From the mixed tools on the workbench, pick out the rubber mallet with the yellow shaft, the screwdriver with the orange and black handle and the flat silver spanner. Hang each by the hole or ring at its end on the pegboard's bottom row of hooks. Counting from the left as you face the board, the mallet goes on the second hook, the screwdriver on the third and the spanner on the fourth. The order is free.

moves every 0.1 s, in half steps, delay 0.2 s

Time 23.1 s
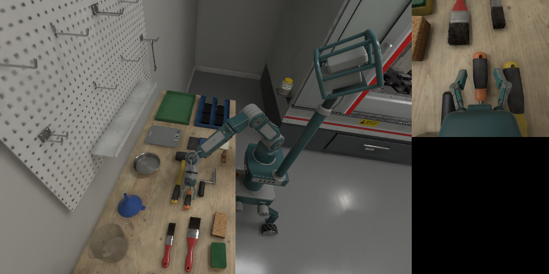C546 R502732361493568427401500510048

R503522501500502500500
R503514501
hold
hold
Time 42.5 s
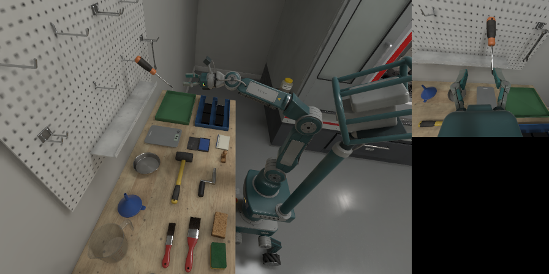C546 R492612437402515515512483598046

R519568470508478485500
R503572479511474481500
R494576483512470478500
R490578485512470476500
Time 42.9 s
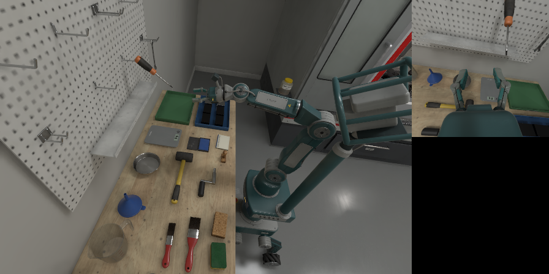C546 R500628428403524504498478597046

R490578485513470478500
R490576485513470478500
R492578484513470478500
R492576484512470478500
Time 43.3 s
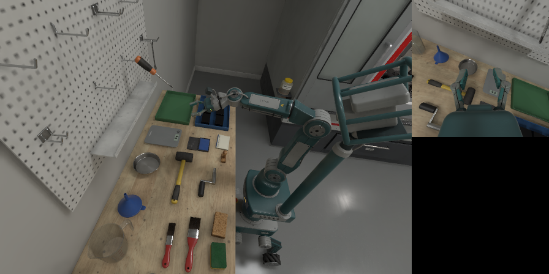C546 R498645424410540486473471592046

R492576484511470477500
R492576484512470476500
R492578484513470478500
R492578484513470478500
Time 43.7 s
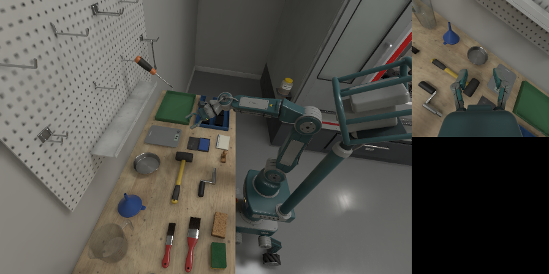C546 R496663421423557472449470580046

R495576485512470478500
R495576485512470478500
R493576486513470478500
R492576484513470478500
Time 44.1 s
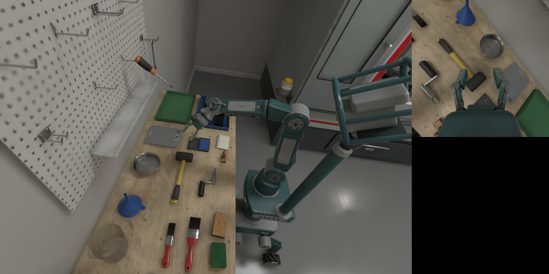C546 R494678417438569463430472566046

R493574486512472478500
R493574486512472478500
R495576485513470478500
R495574485514470479500
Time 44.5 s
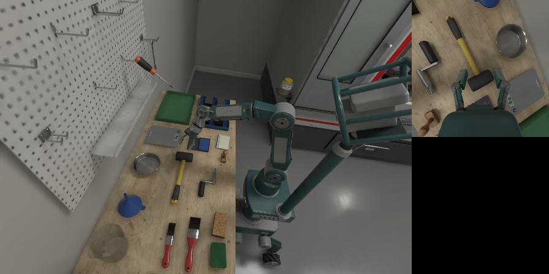C546 R492697414462583459412481544046

R493570486512472480500
R494566488511474481500
R496556488510478484500
R498542492507482487500
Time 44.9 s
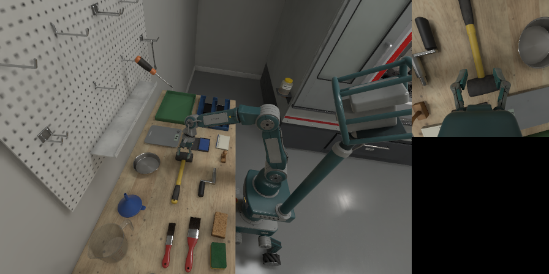C546 R490714410485591461403493522046

R500524496505490493500
R500508500503496496500
hold
hold
